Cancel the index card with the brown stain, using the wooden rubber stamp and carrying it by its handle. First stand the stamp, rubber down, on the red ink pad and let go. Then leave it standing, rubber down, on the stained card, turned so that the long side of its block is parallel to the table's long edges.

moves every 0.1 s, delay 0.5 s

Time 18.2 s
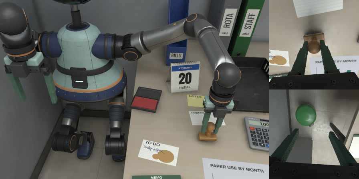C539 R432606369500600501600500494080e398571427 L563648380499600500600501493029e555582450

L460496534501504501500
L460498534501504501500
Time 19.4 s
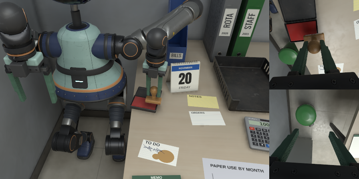C539 R432606370500600501600500494080e398571427 L515640419501600500596499471029e555576477

hold
L499504501
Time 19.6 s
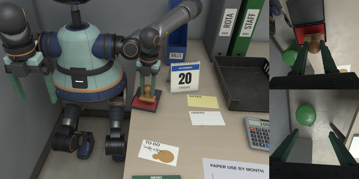C539 R432606370500600501600500494080e398571427 L511641423500600500595500469029e555575478

L498509502
L498511502
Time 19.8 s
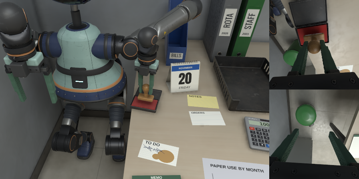C539 R432606370500600501600500494080e398571427 L509641423500600500595500469029e555575478

L499511501
L500509500
L500505500
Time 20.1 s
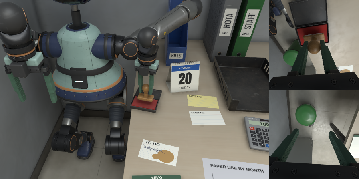C539 R432606370500600501600500494080e398571427 L509641423500600500595500469029e555575478

hold
hold
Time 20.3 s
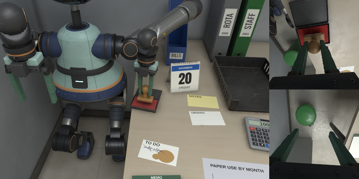C539 R432606370500600501600500494080e398571427 L509643424500600500595500469029e555575478

L500500500
hold
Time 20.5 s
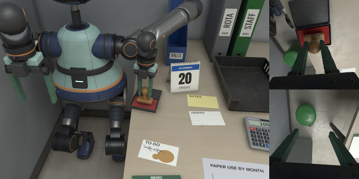C539 R432606370500600501600500494080e398571427 L509646424500600500595500469029e555576477

hold
hold
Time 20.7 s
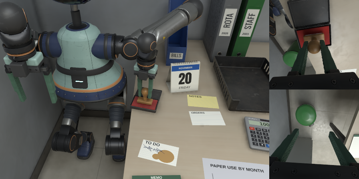C539 R432606370500600501600500494080e398571427 L509647424500600500595500469029e555576477

L500500500500500500540
L500500500500500500540
L500500500500500500540
L500500500500500500540
L500500500500500500532
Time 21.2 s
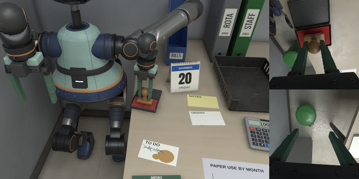C539 R432606370500600501600500494080e398571427 L509647424500600500595500469029e555576477

hold
hold
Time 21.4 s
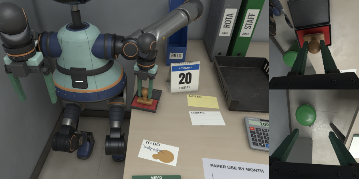C539 R432606370500600501600500494080e398571427 L509647424500600500595500469035e555576477

hold
hold
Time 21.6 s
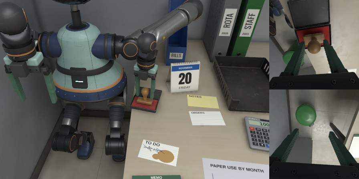C539 R432606370500600501600500494080e398571427 L509647424500600500595500469053e555576477

hold
hold
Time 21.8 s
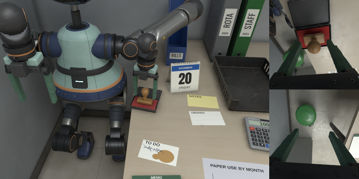C539 R432606370500600501600500494080e398571427 L509647424500600500595500469075e555576477

hold
L500500500500500500460
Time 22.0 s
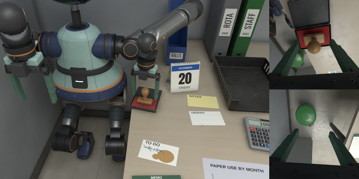C539 R432606370500600501600500494080e398571427 L509647424500600500595500469080e555576477

L500500500500500500460
L500500500500500500460
L500500500500500500460
L500500500500500500460
L500500500500500500460
L500500500500500500460
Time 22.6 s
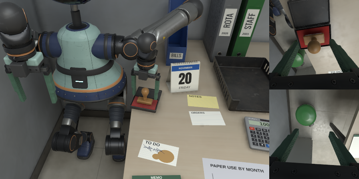C539 R432606370500600501600500494080e398571427 L509647424500600500595500469076e555576477

L500500500500500500465
hold
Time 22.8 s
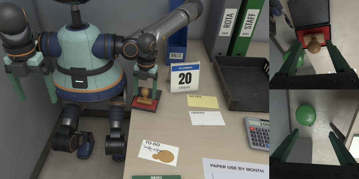C539 R432606370500600501600500494080e398571427 L509647424500600500595500469058e555576477

hold
hold
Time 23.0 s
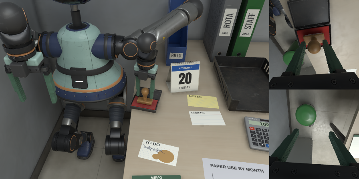C539 R432606370500600501600500494080e398571427 L509647424500600500595500469035e555576477

hold
L501495495500499500500
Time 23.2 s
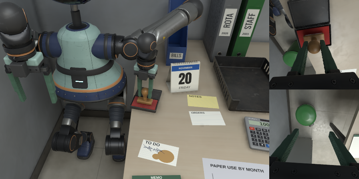C539 R432606370500600501600500494080e398571427 L509647424500600500595500469030e555576477

L502489488500498500500
L504487474500496500500
L506487460500495500500
L507491452500495500500
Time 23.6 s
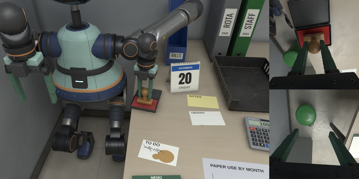C539 R432606370500600501600500494080e398571427 L509647424500600500595500469029e555576477

L508494449499496500500
L508497448499496500500
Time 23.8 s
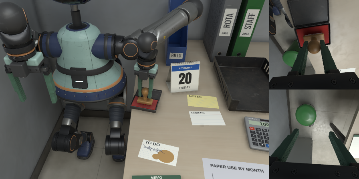C539 R432606370500600501600500494080e398571427 L509644421500600500595500470029e555575476

L508500448499496500500e488500461
L508503448499496500500e489506460
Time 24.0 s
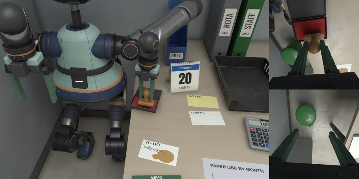C539 R432606370500600501600500494080e398571427 L511641413500600501597501474029e552572470

L508505450499495500500e490512462
L507508453499495500500e491515464
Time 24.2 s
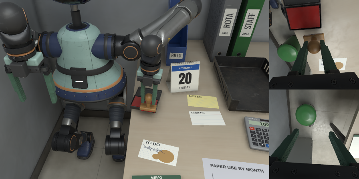C539 R432606370500600500600500494080e398571427 L512640405500600501597501477029e550570466

L507510459499496500500e492516468
L505509471499497500500e494512478
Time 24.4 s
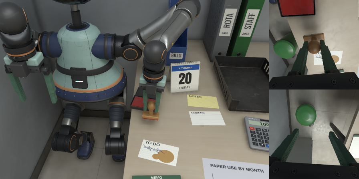C539 R432606370500600501600500494080e398571427 L515640391500600501598501480029e546569453

L503507483499498500500e498510488
L501503492e501506495
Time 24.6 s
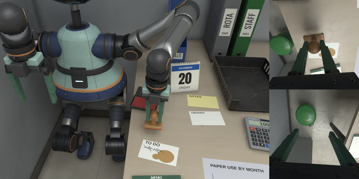C539 R432606370500600500600500494080e398571427 L517641380499600501599501484029e544571444

L501501498
hold
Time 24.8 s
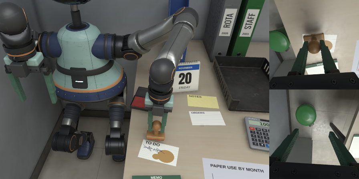C539 R432606369500600500600500494080e398571427 L519643371499600501599501487029e542575437

hold
L502504500
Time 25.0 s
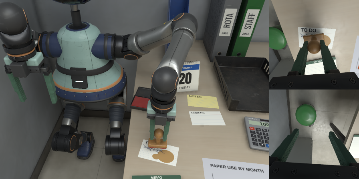C539 R432606369500600501600500494080e398571427 L519645367499600501599501489029e541576435

L503508499
L503510499
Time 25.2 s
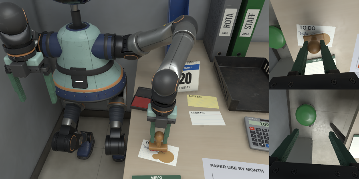C539 R432606369500600501600500494080e398571427 L519645366499600501599501489029e541578433

L502510500
L501507500
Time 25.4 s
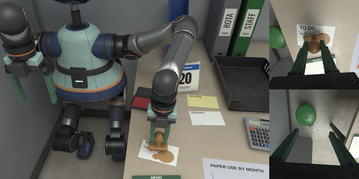C539 R432606370500600501600500494080e398571427 L520645366499600501599501489029e541578433

L500504500
hold
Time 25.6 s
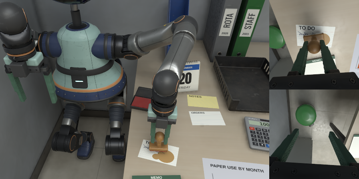C539 R432606370500600501600500494080e398571427 L520647366499600501599501489029e542578433

L500502500
hold
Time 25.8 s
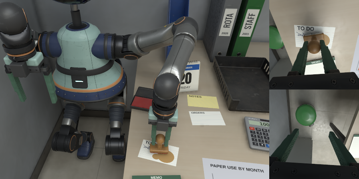C539 R432606370500600501600500494080e398571427 L521649366499600501599501489029e542579433

hold
L500500500
